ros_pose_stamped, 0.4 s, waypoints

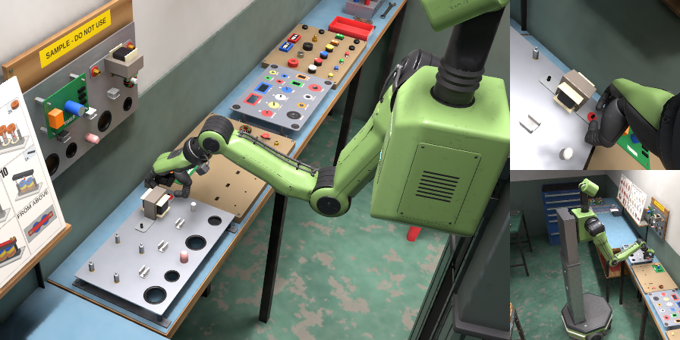R 575 -167 25, 0 0 -100, 100 -4 0, 13, tips 18 27 106, 17 67 108, 6 43 74, -10 40 66. Base. Camera 212 871 1011, 12 -77 -63, -97 -22 8
pose: {position: {x: 0.5748, y: -0.1672, z: 0.0249}, orientation: {x: -0.722, y: -0.692, z: 0.000, w: 0.001}}
gripper: {position: 0.0132}
thumb: {thumb_x: 0.0177, thumb_y: 0.0269, thumb_z: 0.1061}
index: {index_x: 0.0172, index_y: 0.0670, index_z: 0.1079}
middle: {middle_x: 0.0063, middle_y: 0.0433, middle_z: 0.0738}
ring: {ring_x: -0.0098, ring_y: 0.0403, ring_z: 0.0659}
base: {forward: 0.0000, left: 0.0000, turn_left: 0.000}

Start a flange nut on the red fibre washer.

pose: {position: {x: 0.5209, y: -0.2675, z: 0.0339}, orientation: {x: -0.858, y: -0.512, z: 0.002, w: 0.036}}
gripper: {position: 0.0138}
thumb: {thumb_x: 0.0176, thumb_y: 0.0268, thumb_z: 0.1060}
index: {index_x: 0.0171, index_y: 0.0670, index_z: 0.1078}
middle: {middle_x: 0.0063, middle_y: 0.0433, middle_z: 0.0740}
ring: {ring_x: -0.0098, ring_y: 0.0398, ring_z: 0.0659}
